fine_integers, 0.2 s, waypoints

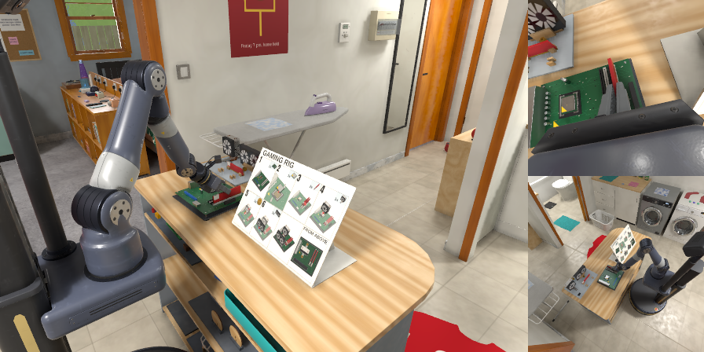R 529 192 71, 72 5 -70, 7 -100 0, 6. Base. Camera -46 -842 666, 54 73 -42, 80 -60 -2
52873,19161,7068,-28693,-996,-12115,559,0,0,0

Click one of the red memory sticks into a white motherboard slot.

52870,19147,6662,-28724,-978,-12035,37,-6,20,-2
